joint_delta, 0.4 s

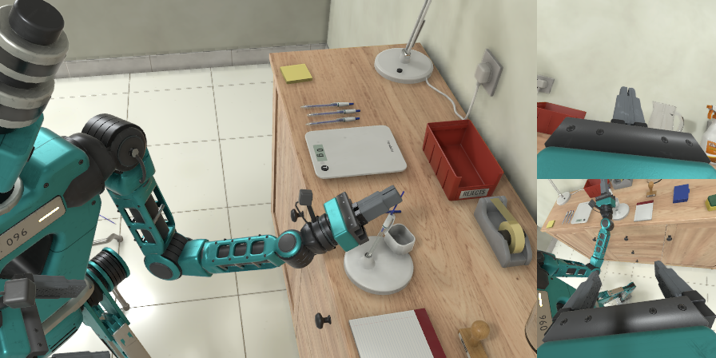R joints 76 37 -29 132 -80 90 32, 317 -50 291, 22 72 -66, 89 -42 -16, 94. L joints 9 3 22 107 69 24 104, 483 484 188, 56 64 53, 70 -70 11, 1. Torso joints 72. Camera 722 -206 910, -43 57 -70, 79 61 1

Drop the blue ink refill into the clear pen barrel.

L483509486493485524526499
